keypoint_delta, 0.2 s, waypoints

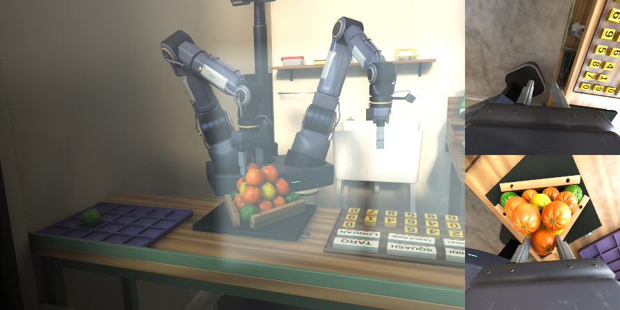R 43 300 1243, 0 100 1, -79 0 -61, 51. L 464 261 1348, 0 100 0, -30 0 -95, 36. Base. Camera 443, -1 20 98, 100 5 0

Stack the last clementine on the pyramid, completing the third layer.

R499503500497499496504499502 L500500500 B500500500
